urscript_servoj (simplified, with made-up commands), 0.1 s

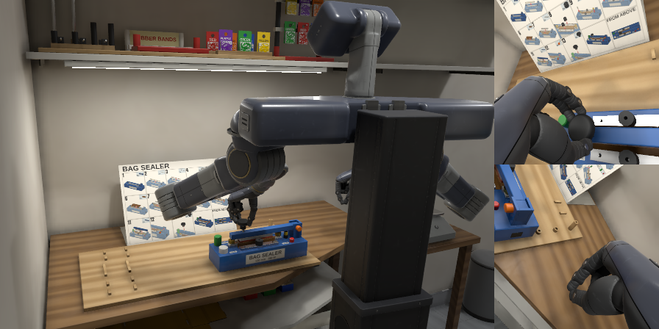R joints 73 58 -74 99 76 -75 -28, 473 -267 180, 0 0 -100, 70 71 0, 0, tips 11 45 124, 19 54 124, 6 44 68, -10 41 60, -22 40 54. L joints 30 59 -89 112 24 -114 103, 438 122 156, 1 0 -100, -80 -60 -1, 29, tips 15 -24 124, 25 -68 125, 6 -69 125, -10 -43 56, -22 -42 51. Torso joints 647. Base. Camera -738 489 657, 92 -29 -25, -30 -95 3
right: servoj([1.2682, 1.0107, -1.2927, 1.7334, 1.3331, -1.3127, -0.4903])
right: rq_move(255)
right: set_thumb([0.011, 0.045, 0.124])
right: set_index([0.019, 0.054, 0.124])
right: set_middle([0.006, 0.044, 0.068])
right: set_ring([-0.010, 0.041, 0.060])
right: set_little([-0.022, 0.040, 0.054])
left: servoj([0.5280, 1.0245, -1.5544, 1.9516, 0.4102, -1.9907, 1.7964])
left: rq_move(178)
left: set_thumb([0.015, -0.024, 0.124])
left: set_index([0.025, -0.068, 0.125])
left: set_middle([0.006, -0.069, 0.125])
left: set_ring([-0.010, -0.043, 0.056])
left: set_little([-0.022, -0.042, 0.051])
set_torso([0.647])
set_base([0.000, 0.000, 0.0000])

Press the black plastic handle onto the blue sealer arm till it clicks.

right: servoj([1.2675, 1.0115, -1.2921, 1.7337, 1.3332, -1.3133, -0.4891])
right: rq_move(254)
right: set_thumb([0.013, 0.047, 0.124])
right: set_index([0.019, 0.053, 0.124])
right: set_middle([0.006, 0.044, 0.067])
right: set_little([-0.021, 0.040, 0.055])
left: servoj([0.5241, 1.0202, -1.5664, 1.9556, 0.4112, -1.9962, 1.8097])
left: rq_move(217)
left: set_thumb([0.020, -0.064, 0.107])
left: set_index([0.021, -0.046, 0.118])
left: set_middle([0.005, -0.048, 0.116])
left: set_little([-0.021, -0.041, 0.052])
set_base([0.000, 0.000, 0.0004])
